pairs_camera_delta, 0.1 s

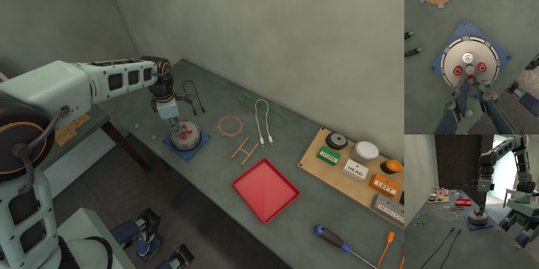R -102 -27 724, 9 53 84, 20 82 -53, 17. Base. Camera 689, -9 -53 -84

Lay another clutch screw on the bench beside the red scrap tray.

position x=-1 y=-3 z=-5 rotation rx=-0.2 ry=-0.9 rz=-0.7 grip=-17 | base forward=+0 left=+0 turn_left=+0.0
